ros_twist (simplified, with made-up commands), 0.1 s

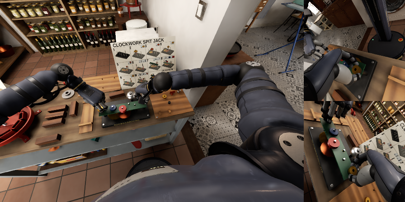R 460 -69 925, 0 0 -100, 82 57 0, 21, tips 14 29 124, 24 65 125, 6 65 125, -10 43 56, -22 41 51. L 473 161 925, 1 -1 -100, 66 75 0, 21, tips 16 -28 125, 24 -64 125, 6 -64 125, -10 -43 56, -22 -42 51. Base. Camera 119 -20 1403, 55 -16 -82, -28 -96 0

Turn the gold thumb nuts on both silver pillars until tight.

right_twist: {linear: {x: 0.000, y: -0.004, z: -0.001}, angular: {x: 0.01, y: -0.01, z: -2.00}}
right_gripper: {position: 0.006}
right_thumb: {thumb_x: 0.000, thumb_y: 0.000, thumb_z: 0.000}
right_index: {index_x: 0.000, index_y: 0.000, index_z: 0.000}
right_middle: {middle_x: 0.000, middle_y: 0.000, middle_z: 0.000}
right_ring: {ring_x: 0.000, ring_y: 0.000, ring_z: 0.000}
right_little: {little_x: 0.000, little_y: 0.000, little_z: 0.000}
left_twist: {linear: {x: 0.000, y: 0.000, z: 0.000}, angular: {x: 0.01, y: 0.03, z: -1.82}}
left_gripper: {position: 0.006}
left_thumb: {thumb_x: 0.000, thumb_y: 0.000, thumb_z: 0.000}
left_index: {index_x: 0.000, index_y: 0.000, index_z: 0.000}
left_middle: {middle_x: 0.000, middle_y: 0.000, middle_z: 0.000}
left_ring: {ring_x: 0.000, ring_y: 0.000, ring_z: 0.000}
left_little: {little_x: 0.000, little_y: 0.000, little_z: 0.000}
cmd_vel: {linear: {x: 0.000, y: 0.000}, angular: {z: 0.00}}
